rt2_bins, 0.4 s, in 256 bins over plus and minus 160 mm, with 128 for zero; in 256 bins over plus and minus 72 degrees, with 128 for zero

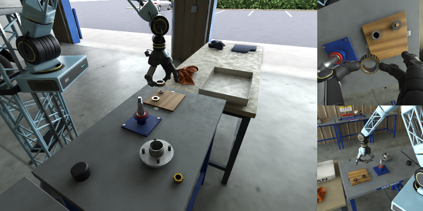R 649 -29 162, 1 0 -100, 74 68 0, 46, tips 0 -36 159, 30 95 176, 0 33 161, -30 95 176. Camera 666 -818 545, -3 83 -55, 100 2 -2

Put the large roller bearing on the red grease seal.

0 85 67 146 128 128 133 204 128 128 128 128 128 128 128 128 128 128 128 128
